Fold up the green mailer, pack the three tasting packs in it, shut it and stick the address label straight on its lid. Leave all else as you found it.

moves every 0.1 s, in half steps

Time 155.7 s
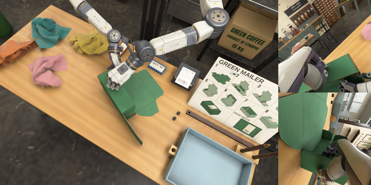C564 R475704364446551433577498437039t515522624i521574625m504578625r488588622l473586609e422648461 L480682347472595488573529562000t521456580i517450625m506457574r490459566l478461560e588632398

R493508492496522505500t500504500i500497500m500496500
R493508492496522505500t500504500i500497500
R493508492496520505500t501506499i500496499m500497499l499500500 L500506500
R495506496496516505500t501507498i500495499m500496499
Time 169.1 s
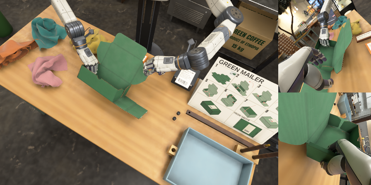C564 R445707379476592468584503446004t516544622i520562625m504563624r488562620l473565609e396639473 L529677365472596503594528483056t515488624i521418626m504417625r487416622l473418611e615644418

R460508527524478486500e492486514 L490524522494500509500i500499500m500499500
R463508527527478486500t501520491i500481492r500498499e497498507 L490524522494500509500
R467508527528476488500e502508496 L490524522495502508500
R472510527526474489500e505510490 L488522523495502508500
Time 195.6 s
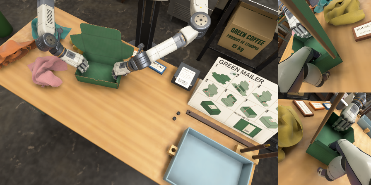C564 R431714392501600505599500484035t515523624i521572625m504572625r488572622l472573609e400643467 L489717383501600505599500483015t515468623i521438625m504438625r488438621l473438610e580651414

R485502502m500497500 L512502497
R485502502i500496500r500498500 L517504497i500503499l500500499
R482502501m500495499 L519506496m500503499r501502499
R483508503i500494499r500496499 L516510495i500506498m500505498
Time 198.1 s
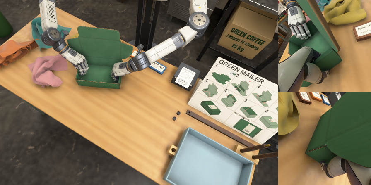C564 R432714385502593464598492483006t516542620i521560624m504564624r488567621l472569609e395645478 L488718382500600505599501484005t516462624i521442623m504442622r488438621l473439609e579652414

R498498489461504500500t501503500i500499501m500498500r500500501l500499500 Lr500502499
R497496488462504502500t500501500i500501501 L498518504r500502500
R497496488462504502500t499501501r500499500l500499500 Lt503470485
R497498488460506503500t499499501m500498500
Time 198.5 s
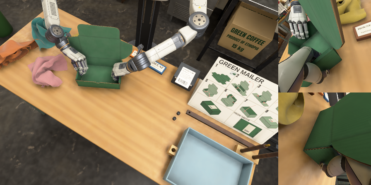C564 R432713382500580441598488484009t517539622i521561625m504564625r488567622l473569609e393647486 L488718382500600505599501483004t516461623i521442623m504443622r488441620l473440609e578652414

R497500490463506504500t499498501 Lr500502500
R498500492477504505500t499498500
R498502497t499497501i500500501
Rt499497501 Lr500502500
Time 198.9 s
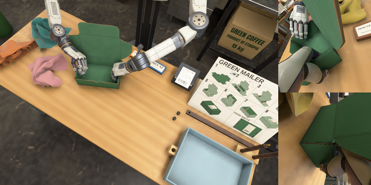C564 R432712380497569428598488484012t516536623i521562625m504563625r488566621l473568609e392650490 L488718382500600505599501483004t515461623i521442623m504442622r488443621l473440609e578652414

Rt499497501m500499500
Rt499502501m500499500r500496500l500495500
Rm500499500
Rt500504500m500500499r500496500l500495500
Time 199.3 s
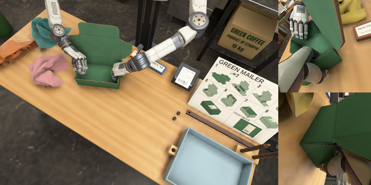C564 R432712380497569428598488484012t515536625i521563626m504563626r488564622l473564609e392650490 L488718382500600505599501483004t515461623i521442623m504442622r487443621l473440609e578652414

Rt500505500m500499500r500501500l500495500
Rt500505500l500499500
Rt501507497i500494498m500498499r500498499l500499500
Rt502514494i499490497m500495498r500498499l501498499
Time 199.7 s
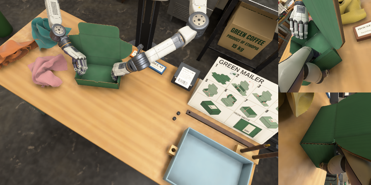C564 R432712380496569428598488484009t515539624i521561625m504563625r487564621l472564610e392650490 L488718382500600505599501483004t515461623i521442623m504442622r487443621l473440609e578652414

Rt503520491i499487496m500493498r500497499
Ri499490497m500495498
R499506498499502498500
R499510498
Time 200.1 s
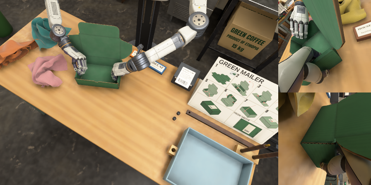C564 R432712380496569428598488484005t514540624i521558625m504561624r487564621l472564609e392650490 L488718382500600505599501483004t515461623i521442623m504442623r487443621l473440609e578652414

R499512498
R501514497
Lt503472486i499512496m501504499
R499514498
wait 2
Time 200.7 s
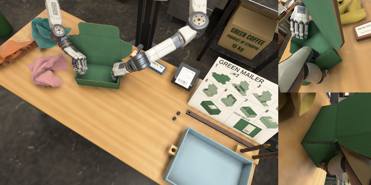C564 R432712380496569427598488484005t514540623i520558625m504561624r487564621l472564609e392650490 L488718382500600505599501483004t515461623i521442623m504442623r487443621l473440609e578652414

R501520497
R501528497
R499534498
R499540498i500491497l501498500
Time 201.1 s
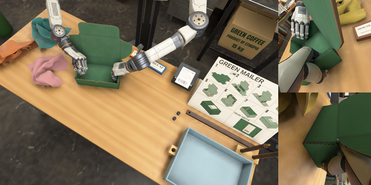C564 R432713380496568427598488484004t512541623i520558625m504561624r487564621l471565609e393651490 L488718382500600504599501483004t515461623i521442623m504442623r487443621l473440609e578652414

R500544496 Lt504471486i499514495m500505498r501505498
R500544496
R500544496
hold
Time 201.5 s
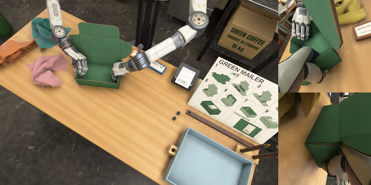C564 R432714380496569428598487483004t509541623i521558625m504561624r487564621l471566610e393652490 L488718383500600504599501483004t515460623i520442623m504442623r488443621l473440609e578652414

hold
hold
hold
L500514500501498497500t504476489i500511496m500504498
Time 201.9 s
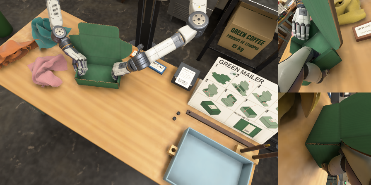C564 R432715380496569428598487483004t508541623i521558625m504561624r487564621l471566610e393652489 L488718383500600505599501483004t515460623i520442623m504442623r488443621l473440609e578652414

L500510500501496497500t503483493i500508498m500503499r500503499
L501506497501494497500t501494498i500503499m500501500r500501500
L501502497501494497500t500501500i500499500m500499500r500499500l500499500
L501498497502494499500t500503500i500497500m500498500r500498500l500497500
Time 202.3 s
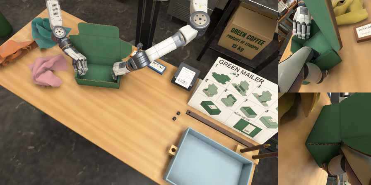C564 R432715380497569428598487483004t508541623i521558625m504561624r487564621l471566610e393652490 L488717383500600504599500486006t515461624i520440624m504441623r487442622l473440609e579651414

L500496496500494500500t500501500i500500499m500500499r500500499l500499500
L498496489494494501500t500502500i500499500m500499500r500499499l500497500
L498494485486494504500t500503500i500498500m500498500r501498499l500496500
L498496478476496507500i500497500m500497500
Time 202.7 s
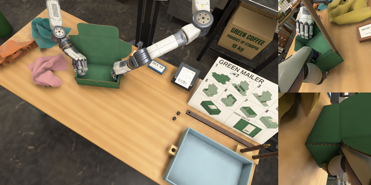C564 R432715380497569428598487483004t508541623i521558625m504561624r487564621l471566610e393652489 L489716382499600500600501491011t514464624i521438624m504438623r488439621l473436609e582649414

L496500474470498511500r501498500
L494500475467500511500t500501500i500502500r500499500
L495500480466498509500i500505500m500502500e523472495
L494500483466496509500m500503500r500501500
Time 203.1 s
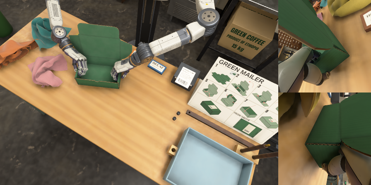C564 R432715380496569428598487483004t508541623i521558625m504561624r487564621l471566610e393652489 L488714377491596473599507491013t514466623i521439624m504437623r488437621l473434609e588646413

L497502483465496507500t500505500i500502500m500502500r500498500l500499500
L498502485466498506500
L496502486466500506500t500503500r500499500
L496504486465498507500
